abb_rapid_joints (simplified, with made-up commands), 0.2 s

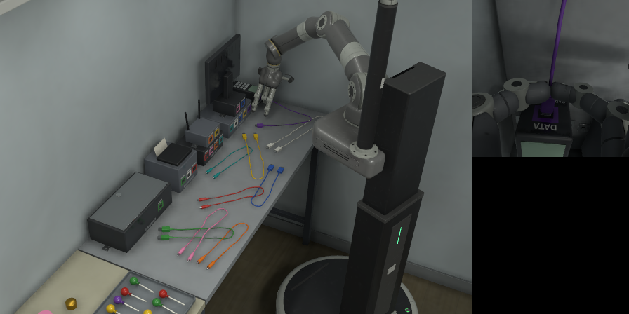R joints 32 77 27 58 -48 54 -131, 747 -226 39, 10 0 -100, -40 92 -4, 0, tips 0 -12 158, 30 99 174, 0 9 161, -30 98 175. Torso joints 897. Base. Camera -971 1521 1523, 60 -54 -60, -66 -75 1
MoveAbsJ [32.2,77.2,27.0,58.5,-48.1,53.5,-130.8], v10, fine, tool0;
g_MoveTo 0.0;
Set_thumb [0.0,-12.0,158.1];
Set_index [30.3,99.3,174.1];
Set_middle [0.0,9.3,160.6];
Set_ring [-30.3,98.0,174.8];
Set_torso [897.1];
Set_base [0.0,0.0,0.0];

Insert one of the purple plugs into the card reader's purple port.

MoveAbsJ [31.1,76.3,26.1,59.7,-49.1,50.8,-128.9], v40, fine, tool0;
Set_thumb [0.0,-9.4,155.9];
Set_index [30.3,103.3,172.1];
Set_middle [0.0,3.0,157.3];
Set_ring [-30.3,103.0,171.8];
